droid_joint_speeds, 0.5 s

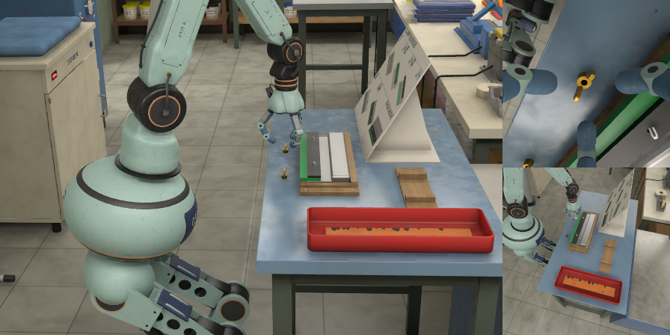R joints -29 4 133 -10 34 37, 273 158 30, 0 0 -100, 100 0 0, 53, tips 0 -34 135, 30 17 136, -30 18 136. Torso joints 149. Base. Camera 305 -1723 758, -6 92 -39, 100 6 -2

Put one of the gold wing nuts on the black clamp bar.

[0.02, 0.07, 0.04, -0.01, -0.12, 0.03, 0.70, 0.000, 0.008, -0.004, -0.010, -0.004, -0.006, 0.008, -0.006, -0.006, 0.000, 0.000, 0.000, 0.000]
